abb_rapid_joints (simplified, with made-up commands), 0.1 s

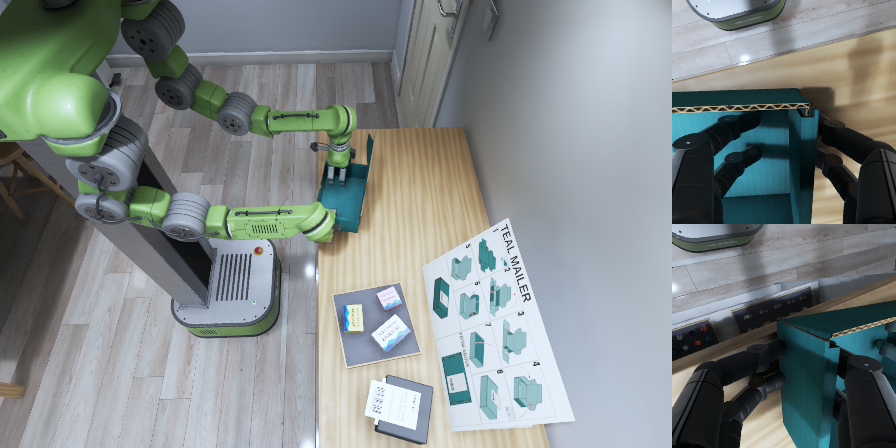R joints 4 -29 78 48 64 -112 -42, 480 -112 868, 11 45 -89, 20 86 47, 5, tips 18 -4 140, 18 16 144, -18 17 144, -18 -6 144. L joints -15 1 52 52 46 -131 -42, 528 88 869, 1 4 -100, 25 97 4, 44, tips 18 30 147, 18 -30 147, -18 -29 146, -18 30 147. Torso joints 735. Base. Camera 495 -696 1867, 1 51 -86, 100 -3 -1
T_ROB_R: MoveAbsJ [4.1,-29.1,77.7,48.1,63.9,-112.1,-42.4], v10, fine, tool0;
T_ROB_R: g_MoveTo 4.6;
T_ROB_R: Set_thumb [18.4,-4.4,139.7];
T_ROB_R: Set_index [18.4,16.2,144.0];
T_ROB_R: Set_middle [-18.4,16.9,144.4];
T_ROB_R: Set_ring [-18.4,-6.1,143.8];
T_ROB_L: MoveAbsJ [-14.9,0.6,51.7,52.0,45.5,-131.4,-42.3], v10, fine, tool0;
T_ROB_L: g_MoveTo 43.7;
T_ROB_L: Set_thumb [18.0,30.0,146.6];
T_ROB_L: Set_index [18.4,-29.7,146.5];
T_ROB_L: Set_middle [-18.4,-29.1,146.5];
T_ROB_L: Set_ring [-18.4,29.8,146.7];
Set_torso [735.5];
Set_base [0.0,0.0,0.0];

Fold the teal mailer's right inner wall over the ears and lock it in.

T_ROB_R: MoveAbsJ [4.2,-28.7,77.8,47.8,64.7,-112.5,-42.6], v30, fine, tool0;
T_ROB_R: g_MoveTo 0.0;
T_ROB_R: Set_thumb [18.4,1.0,136.6];
T_ROB_R: Set_index [18.4,-4.9,133.0];
T_ROB_R: Set_middle [-18.4,-5.2,133.3];
T_ROB_R: Set_ring [-18.4,22.9,124.8];
T_ROB_L: MoveAbsJ [-15.5,0.7,49.4,52.4,42.5,-129.0,-43.2], v100, fine, tool0;
T_ROB_L: g_MoveTo 52.0;
T_ROB_L: Set_index [18.4,-37.7,150.0];
T_ROB_L: Set_middle [-18.4,-32.4,148.0];
T_ROB_L: Set_ring [-18.4,30.1,146.8];
Set_base [0.0,0.1,0.0];
